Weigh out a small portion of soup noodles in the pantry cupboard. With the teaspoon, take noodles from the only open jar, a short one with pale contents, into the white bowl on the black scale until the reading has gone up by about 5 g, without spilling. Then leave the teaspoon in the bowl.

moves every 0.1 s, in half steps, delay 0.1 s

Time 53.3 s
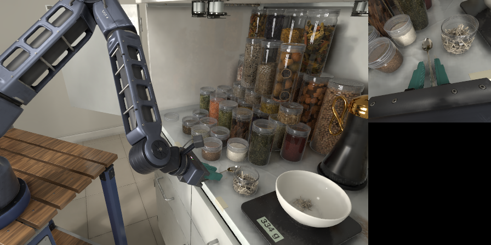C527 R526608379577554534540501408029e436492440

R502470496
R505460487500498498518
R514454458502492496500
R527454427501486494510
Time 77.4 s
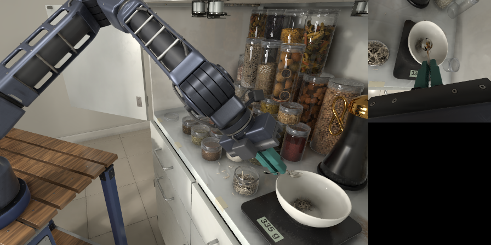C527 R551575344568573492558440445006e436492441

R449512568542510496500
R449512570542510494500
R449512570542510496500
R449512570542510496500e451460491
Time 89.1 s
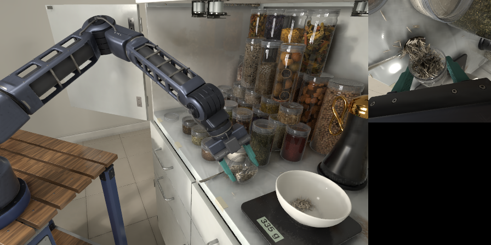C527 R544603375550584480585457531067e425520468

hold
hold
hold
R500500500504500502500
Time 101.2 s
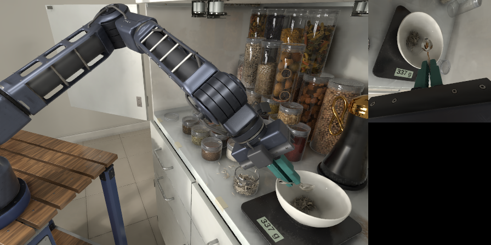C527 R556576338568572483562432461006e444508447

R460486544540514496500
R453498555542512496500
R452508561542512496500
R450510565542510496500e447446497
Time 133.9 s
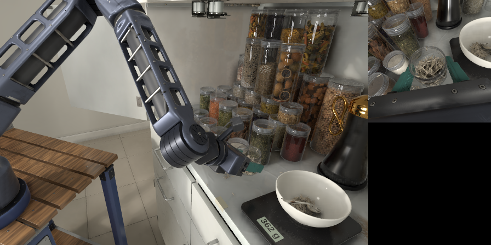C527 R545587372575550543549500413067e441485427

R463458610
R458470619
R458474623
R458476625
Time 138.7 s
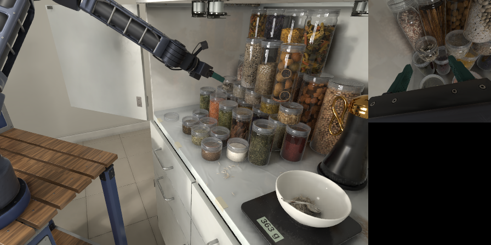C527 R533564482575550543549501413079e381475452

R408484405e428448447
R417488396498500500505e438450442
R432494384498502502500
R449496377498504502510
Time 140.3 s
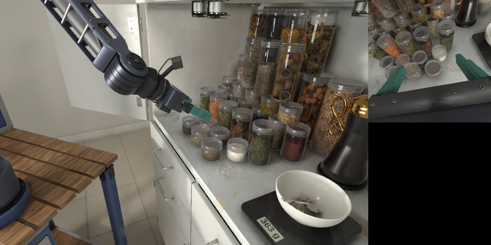C527 R512564396576555535542500409109e379451416

R498502462
R500502482500502500500
hold
hold
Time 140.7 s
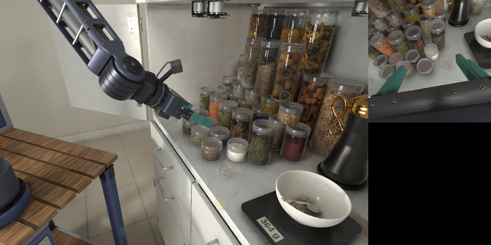C527 R512565389576556534541500409109e383450412

hold
hold
hold
hold
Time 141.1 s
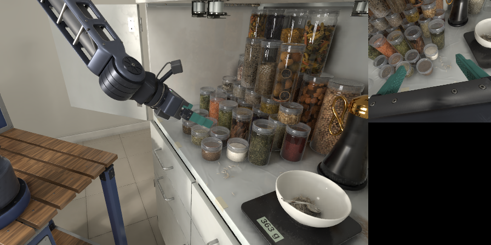C527 R512565389576556534541500409109e383450412

hold
hold
hold
hold
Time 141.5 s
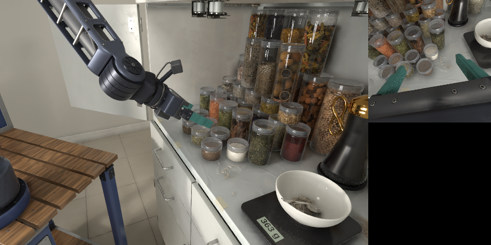C527 R512565389576556534541500409109e383450412

hold
hold
hold
hold
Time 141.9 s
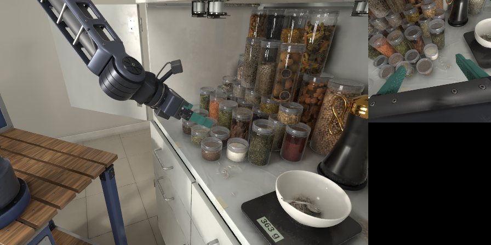C527 R512565389576556534541500409109e383450412

hold
hold
hold
hold
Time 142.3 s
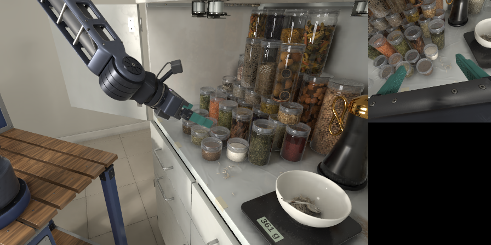C527 R512565389576556534541500409109e383450412

hold
hold
hold
hold
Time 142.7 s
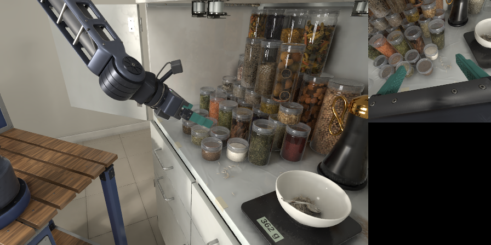C527 R512565389576556534541500409109e383450412

done
